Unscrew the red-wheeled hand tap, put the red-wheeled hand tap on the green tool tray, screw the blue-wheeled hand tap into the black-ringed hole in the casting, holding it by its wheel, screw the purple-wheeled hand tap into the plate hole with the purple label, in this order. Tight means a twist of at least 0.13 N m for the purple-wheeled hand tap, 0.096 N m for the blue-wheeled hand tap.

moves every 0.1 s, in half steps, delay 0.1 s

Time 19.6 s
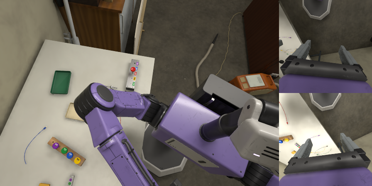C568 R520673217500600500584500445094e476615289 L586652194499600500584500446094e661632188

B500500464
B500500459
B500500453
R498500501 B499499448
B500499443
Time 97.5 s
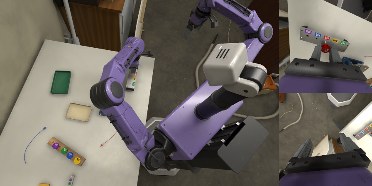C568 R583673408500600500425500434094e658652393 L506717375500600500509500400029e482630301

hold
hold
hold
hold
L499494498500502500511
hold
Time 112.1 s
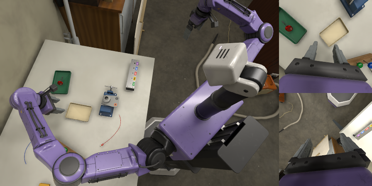C568 R583673408500600500425500434094e658652392 L414710311524596515545502411052e455648242

L546500334491612528500e541604353
L546500341497606527500
L544500346500598528500e567680382
L542500350502582524500e582666403
L540502354502566520500e595628417
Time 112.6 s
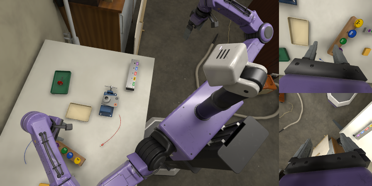C568 R583673408500600500425500434094e658652392 L424710279508600500473502404052e463671213

L535506370500546512500e591580430
L530512397500530507500e579546445
L520516431e555520463
L511516459e534506478
hold
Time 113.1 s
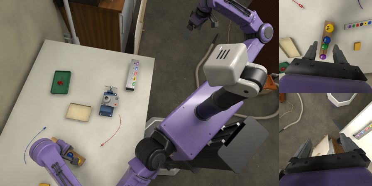C568 R583673408500600500425500434094e658652392 L430712257500600501448501414052e480690200

L502506492497502499500
hold
hold
hold
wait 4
L502514503
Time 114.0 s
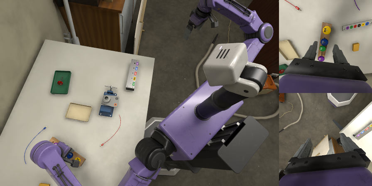C568 R583673408500600500425500434094e658652392 L430713255500600500447500415052e482690198

L506530506e509504495
L506548506
L504556502
L501548502
L500534500
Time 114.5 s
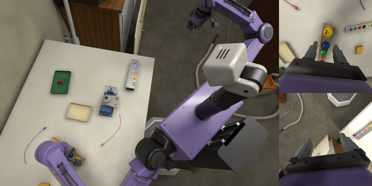C568 R583673408500600500425500434094e658652392 L431720256500600500447500415052e484692198

L500518500
hold
hold
hold
L500500500500500500471
hold
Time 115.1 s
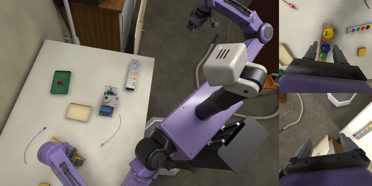C568 R583673408500600500425500434094e658652392 L431723256500600500447500415052e485694198

hold
hold
hold
L500500500500500500493
L500500500500500500504
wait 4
L500486500
L500470500
L500444500
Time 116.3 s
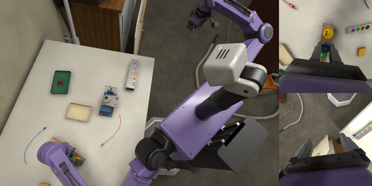C568 R583673408500600500425500434094e658652392 L431722256500600500447500415029e485694198

L501422502
L500392500
L501372502
L506372510
L517388525
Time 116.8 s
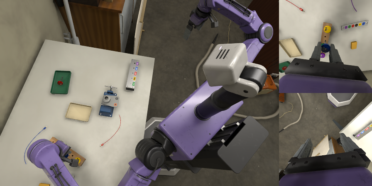C568 R583673408500600500425500434094e658652392 L431703256500600500447500415029e481684197

L540424556
L558456584
L576482611
L586494623
L592498629
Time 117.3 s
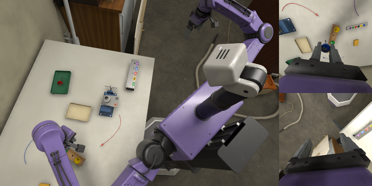C568 R583673408500600500425500434094e658652392 L440691270499600499447499415029e474673201

L593500631
L594500633
L594500633
L594500633
L594500633
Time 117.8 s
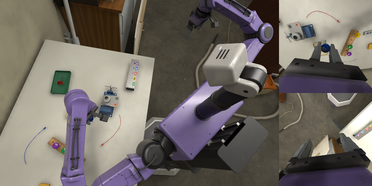C568 R583673408500600500425500434094e658652392 L459691297500600499447499415029e461667217

L594500633e450464636
L592502629e460470642
L586506619e471482637
L575516604
L553532575
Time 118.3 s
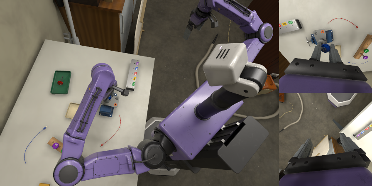C568 R583673408500600500425500434094e658652392 L478691322500600499447499415029e451660244

L532546546
L513544522
L503532510
hold
L500506500
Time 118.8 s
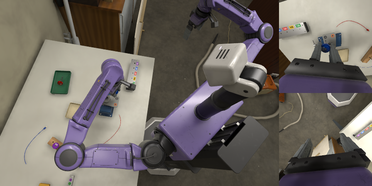C568 R583673408500600500425500434094e658652392 L483698330500600500447500415029e450661255

L500502500
hold
hold
L500500500
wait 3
L502512499
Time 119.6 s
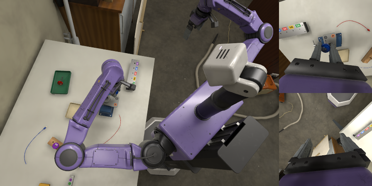C568 R583673408500600500425500434094e658652392 L483699330500600500447500415029e450662255

L502526499
L503538498
L502540499e497528499
L502532499
L500524500
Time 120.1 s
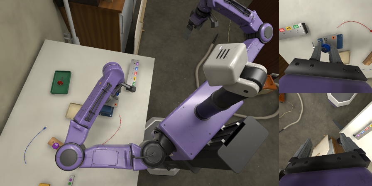C568 R583673408500600500425500434094e658652392 L484705330500600500447500415029e450664255

L499516498
L500512500
hold
L500504500
hold
hold
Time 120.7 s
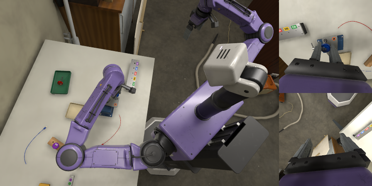C568 R583673408500600500425500434094e658652392 L484707330500600500447500415029e450667255

L500504500500546500500
L500504500500592500500e500524507
L500504500500632500500
L500504500500644500500e501542509
L500504500500648500500
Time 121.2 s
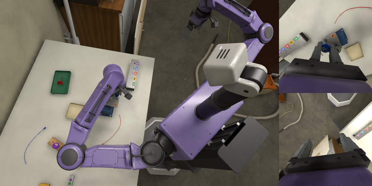C568 R583673408500600500425500434094e658652392 L484707330500600500414500449029e449669255

L500504500500648500500e502546511
L500504500500650500500
L500504500500650500500
L500504500500650500500
L500504500500650500500e503520510
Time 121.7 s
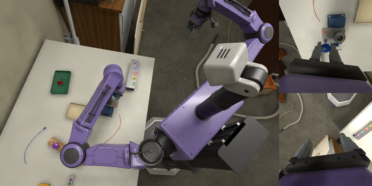C568 R583673408500600500425500434094e658652392 L484707330500600500412500548029e450677257

L500504500500650500500e501512502
L500504500500650500500e500502500
L500504500500650500500
L500504500500650500500e500500500
L500504500500650500500
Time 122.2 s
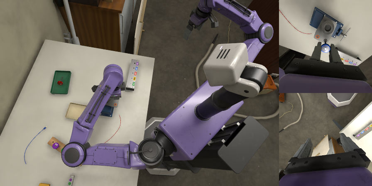C568 R583673408500600500425500434094e658652392 L484707330500600500497500600029e450679258

L500504500500650500500e500500500
L500504500500650500500e501502502
L500504500500650500500e501498502
L500504500500648500500e501500502
L500504500500648500500e501498502
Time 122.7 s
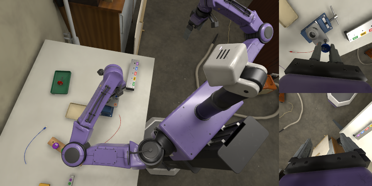C568 R583673408500600500425500434094e658652392 L484707330500600500585500553029e450679258

L500504500500650500500e501502502
L500504500500650500500e501502502
L500504500500650500500e501504502
L500502500500642500500
L500498500500604500500
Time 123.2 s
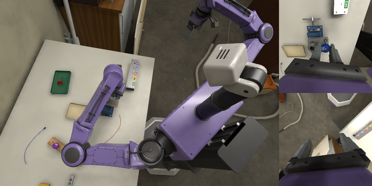C568 R583673408500600500425500434094e658652392 L484707330500600500589500454029e450679258

L500496500
L500494500500522500500
hold
hold
hold
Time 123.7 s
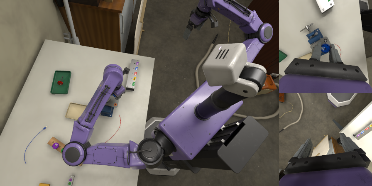C568 R583673408500600500425500434094e658652392 L484707330500600500567500426029e450681259

L500494500500500500511
hold
hold
hold
L500502500500476500500
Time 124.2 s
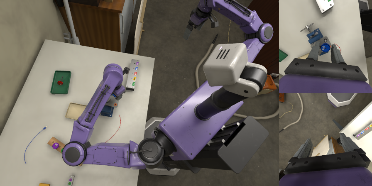C568 R583673408500600500425500434094e658652392 L484707330500600500567500426040e450680259

L500502500500432500500
L500500500500388500500e496464486
L500500500500362500500
L500500500500354500500e497460488
L500500500501352502500
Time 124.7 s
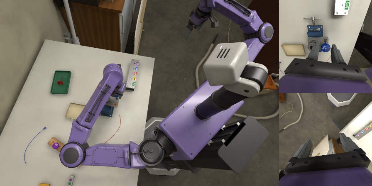C568 R583673408500600500425500434094e658652392 L484707330500600500597500476040e450675257

L500500500500352500500e499464487
L500498500500352500500
L500500500500352500500e501464490
L500500500500352500500
L500500500500352500500e502470492
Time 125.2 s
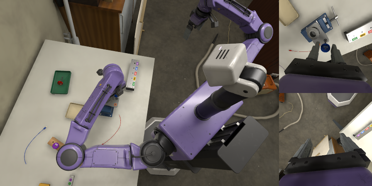C568 R583673408500600500425500434094e658652392 L484707330500600500570500572040e450667255

L500500500500352500500
L500500500500352500500
L500500500500352500500e505466493
L500500500500352500500
L500500500500352500500e506468494
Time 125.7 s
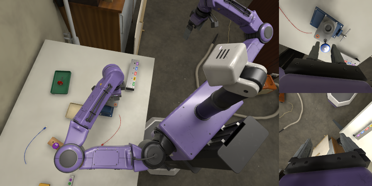C568 R583673408500600500425500434094e658652392 L484707330500600500473500596040e450660253

L500500500500352500500
L500500500500352500500e507470496
L500500500500352500500
L500500500500352500500e508470498
L499500498500352500500
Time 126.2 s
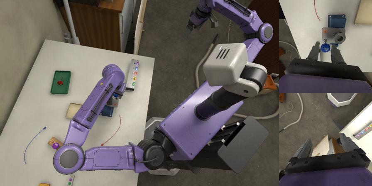C568 R583673408500600500425500434094e658652392 L484707330500600500403500525040e452654252

L499500498500352500500e510468497
L500500500500352500500
L500500500500352500500e512466497
L500500500500352500500
L500500500500350500500e514464496
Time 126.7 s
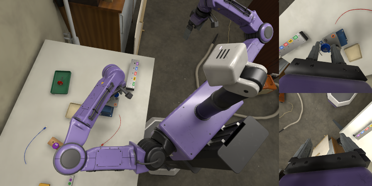C568 R583673408500600500425500434094e658652392 L484707330499600500429500429040e454646252

L500500500502350499500
L500500500502352499500e518462499
L500500500500378500500
L500500500500422500500
L500500500500464500484
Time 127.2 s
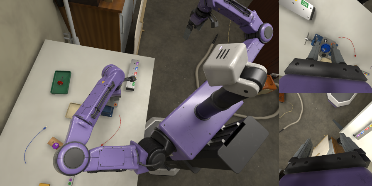C568 R583673408500600500425500434094e658652392 L484708330500600500520500402040e457638252

hold
hold
hold
L500500500500524500500
L500500500500570500493e487524498
L500500500500612500504
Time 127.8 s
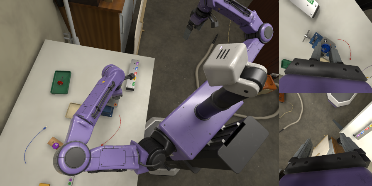C568 R583673408500600500425500434094e658652392 L484708330500600500527500404029e458637252

L500500500500638500500e478546499
L500500500500646500500
L500500500500648500500
L500500500500648500500e485540502
L500500500500648500500
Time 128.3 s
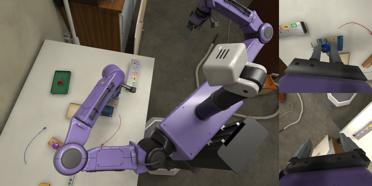C568 R583673408500600500425500434094e658652392 L484708330500600500443500418029e455644252

L500500500500648500500e486542504
L500500500500648500500
L500500500500648500500e489538504
L500500500500648500500
L500500500500648500500e491536505
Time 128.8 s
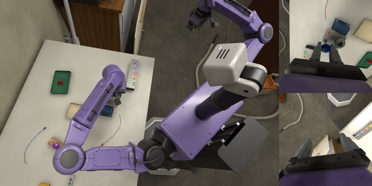C568 R583673408500600500425500434094e658652392 L484708330500600500400500508029e452652252

L500500500500648500500
L500500500500648500500e493538509
L500500500500648500500
L500500500500648500500
L500500500500648500500e496534509
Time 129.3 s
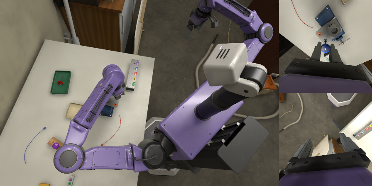C568 R583673408500600500425500434094e658652392 L484708330500600500457500590029e450659253

L500500500500648500500
L500500500500650500500
L500500500500650500500e497534506
L500500500500648500500
L500500500500648500500e498542513
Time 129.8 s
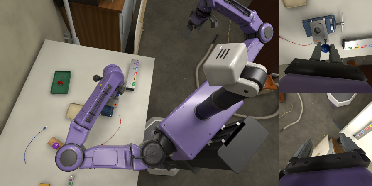C568 R583673408500600500425500434094e658652392 L484708330500600500557500582029e450666254

L500500500500648500500
L500500500500648500500
L500500500500648500500e501540509
L500500500500648500500
L500500500500648500500e504550514
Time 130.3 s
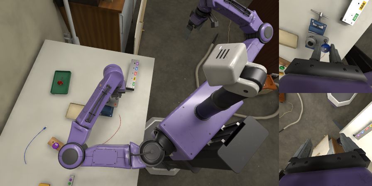C568 R583673408500600500425500434094e658652392 L484708330500600500600500493029e449673256

L500500500502624499500
L500500500502580499500
hold
hold
hold
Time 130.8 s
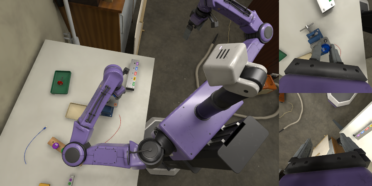C568 R583673408500600500425500434094e658652392 L484708330500600500567500426029e450681258

hold
L500500500500500500511
hold
hold
hold
